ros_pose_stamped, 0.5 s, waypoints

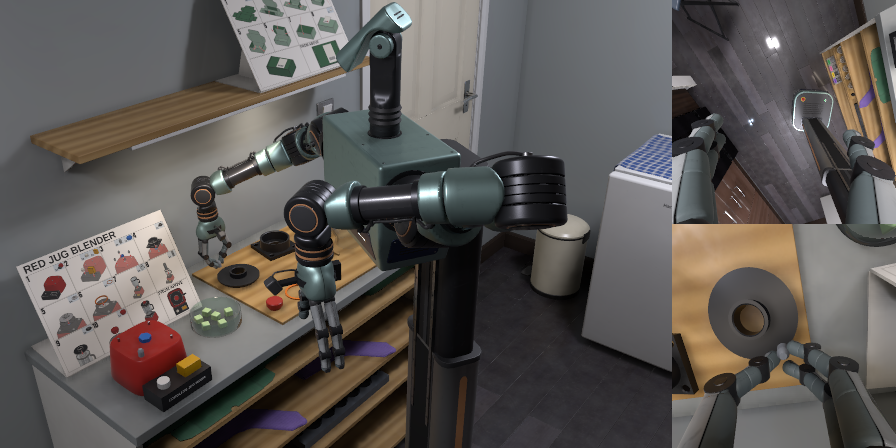R 316 -623 73, -8 -1 -100, 95 32 -8, 4, tips 0 -13 146, 12 11 147, -12 6 145. L 314 326 445, 0 0 -100, 0 -100 0, 126, tips 0 75 145, 12 -74 147, -12 -74 147. Base. Camera 612 1251 1158, -30 -83 -46, -94 35 -2
right_pose: {position: {x: 0.3162, y: -0.6234, z: 0.0727}, orientation: {x: -0.584, y: -0.811, z: 0.026, w: 0.029}}
right_gripper: {position: 0.0039}
right_thumb: {thumb_x: 0.0000, thumb_y: -0.0127, thumb_z: 0.1456}
right_index: {index_x: 0.0115, index_y: 0.0112, index_z: 0.1474}
right_middle: {middle_x: -0.0115, middle_y: 0.0055, middle_z: 0.1455}
left_pose: {position: {x: 0.3137, y: 0.3256, z: 0.4453}, orientation: {x: -1.000, y: 0.000, z: 0.001, w: 0.001}}
left_gripper: {position: 0.1261}
left_thumb: {thumb_x: 0.0000, thumb_y: 0.0751, thumb_z: 0.1454}
left_index: {index_x: 0.0115, index_y: -0.0741, index_z: 0.1465}
left_middle: {middle_x: -0.0115, middle_y: -0.0741, middle_z: 0.1465}
base: {forward: 0.0000, left: 0.0000, turn_left: 0.000}

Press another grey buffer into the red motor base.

right_pose: {position: {x: 0.3708, y: -0.4921, z: 0.1046}, orientation: {x: -0.418, y: -0.908, z: 0.030, w: 0.024}}
right_gripper: {position: 0.0000}
right_thumb: {thumb_x: 0.0000, thumb_y: -0.0082, thumb_z: 0.1436}
right_index: {index_x: 0.0115, index_y: 0.0048, index_z: 0.1449}
right_middle: {middle_x: -0.0115, middle_y: 0.0056, middle_z: 0.1455}
left_pose: {position: {x: 0.3140, y: 0.3256, z: 0.4452}, orientation: {x: -1.000, y: 0.000, z: 0.001, w: 0.000}}
base: {forward: -0.0002, left: 0.0001, turn_left: 0.000}
